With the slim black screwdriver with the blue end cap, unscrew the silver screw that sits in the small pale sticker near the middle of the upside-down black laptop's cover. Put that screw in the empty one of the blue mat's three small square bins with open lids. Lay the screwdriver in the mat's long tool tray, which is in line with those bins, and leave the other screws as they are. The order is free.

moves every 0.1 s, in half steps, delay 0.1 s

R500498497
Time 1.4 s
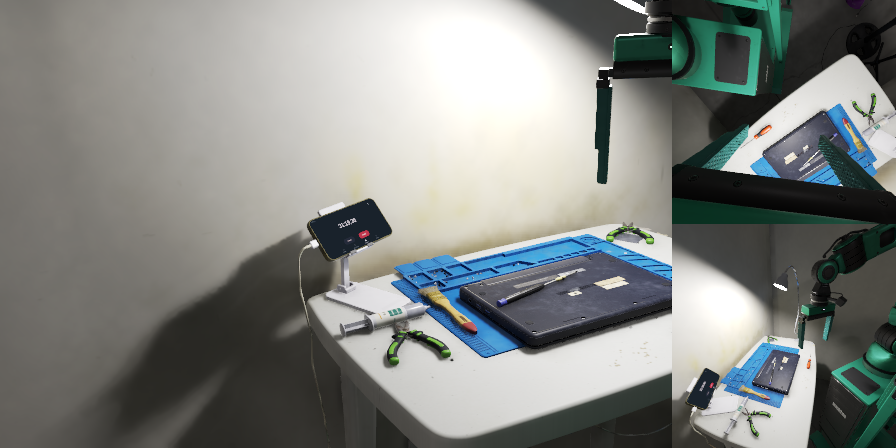C518 R597551431500600500408500540128e659433362

R487500513500504500500
R473500537500512500500
R456508562500522500500
R443514578500528500500
R439526587500532500500
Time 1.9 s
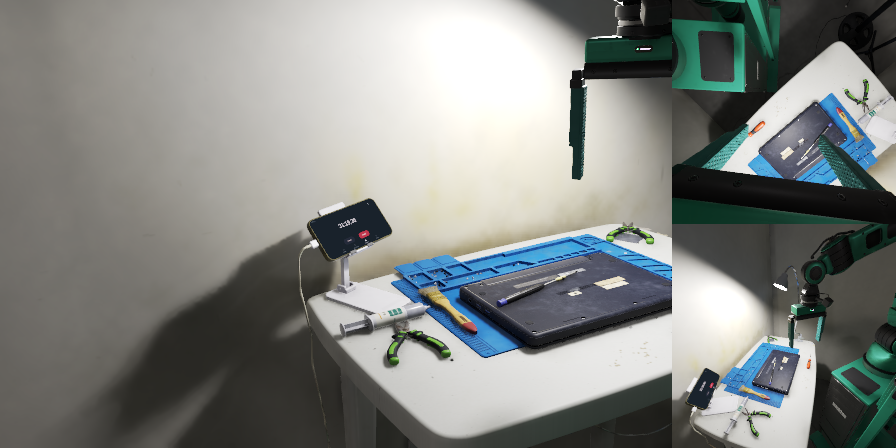C518 R590552441500600500414500551128e653434369

R437536588502534501500
R442546582503534500500
R443558578503534500500
R454560563502530501500
R464552548502524501500
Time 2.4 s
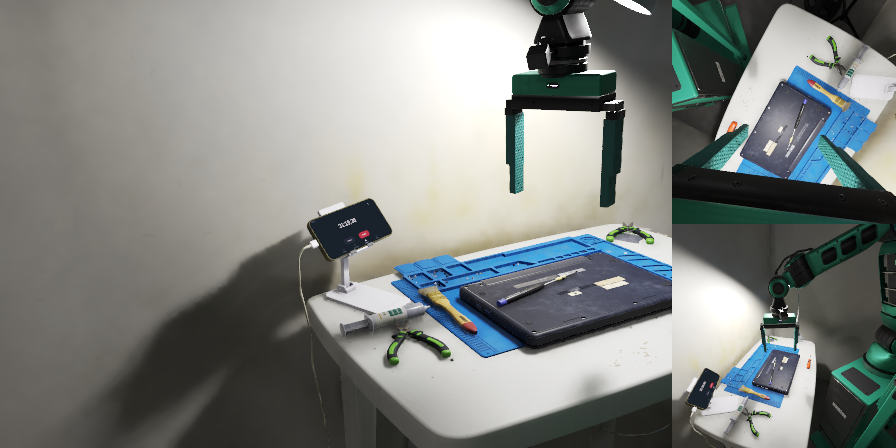C518 R574564464501600500434501575128e634443392

R474542533502520501500
R483532522502514501500
R489522514502508501500
R492510507502504501500
R496504502
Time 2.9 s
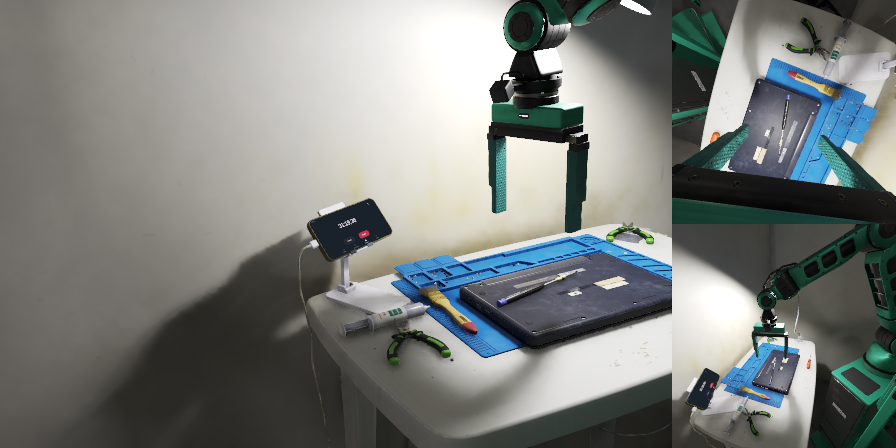C518 R569574472500600500445500584128e626450403

hold
hold
hold
hold
hold
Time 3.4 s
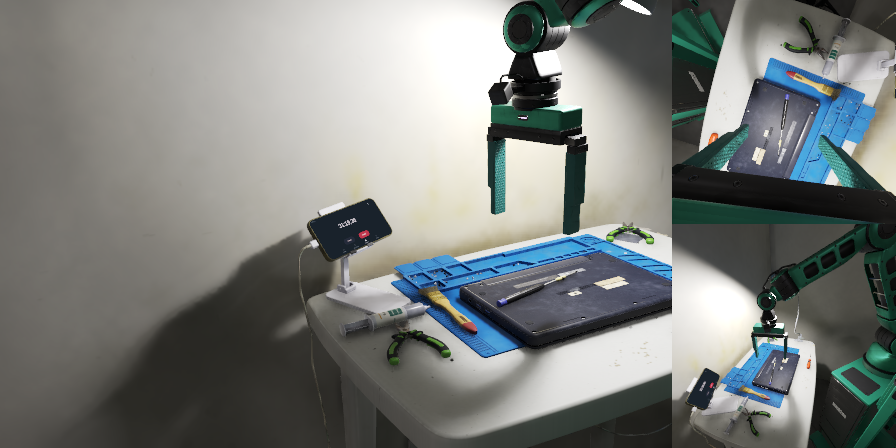C518 R569574472500600500446500584128e626450403

R498498496
hold
hold
R498500496500500500460
R487514490500500500460
